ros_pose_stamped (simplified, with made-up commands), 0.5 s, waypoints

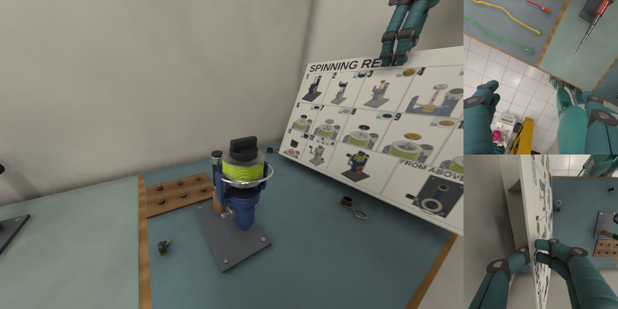R 190 -576 310, 2 5 -100, 25 97 6, 0, tips 0 -15 148, 12 -2 139, -12 -2 140. L 289 342 339, 1 0 -100, 10 -100 0, 126, tips 0 75 145, 12 -74 147, -12 -74 147. Base. Head -46 26. Camera 172 -66 273, 63 -65 -43, -72 -70 0
right_pose: {position: {x: 0.1903, y: -0.5762, z: 0.3103}, orientation: {x: 0.127, y: 0.992, z: 0.028, w: 0.008}}
right_gripper: {position: 0.0000}
right_thumb: {thumb_x: 0.0000, thumb_y: -0.0147, thumb_z: 0.1478}
right_index: {index_x: 0.0115, index_y: -0.0021, index_z: 0.1392}
right_middle: {middle_x: -0.0115, middle_y: -0.0020, middle_z: 0.1404}
left_pose: {position: {x: 0.2892, y: 0.3425, z: 0.3393}, orientation: {x: 0.999, y: 0.048, z: 0.005, w: 0.002}}
left_gripper: {position: 0.1261}
left_thumb: {thumb_x: 0.0000, thumb_y: 0.0751, thumb_z: 0.1454}
left_index: {index_x: 0.0115, index_y: -0.0741, index_z: 0.1465}
left_middle: {middle_x: -0.0115, middle_y: -0.0741, middle_z: 0.1465}
base: {forward: 0.0000, left: 0.0000, turn_left: 0.000}
head: {pan: -0.800, tilt: 0.449}

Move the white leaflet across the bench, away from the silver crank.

right_pose: {position: {x: 0.1867, y: -0.5825, z: 0.3113}, orientation: {x: 0.148, y: 0.989, z: 0.028, w: 0.009}}
right_gripper: {position: 0.0002}
right_thumb: {thumb_x: 0.0000, thumb_y: 0.0139, thumb_z: 0.1328}
right_index: {index_x: 0.0115, index_y: -0.0170, index_z: 0.1299}
right_middle: {middle_x: -0.0115, middle_y: -0.0140, middle_z: 0.1340}
left_pose: {position: {x: 0.2901, y: 0.3425, z: 0.3387}, orientation: {x: 0.999, y: 0.044, z: 0.002, w: 0.002}}
base: {forward: 0.0000, left: -0.0001, turn_left: 0.000}
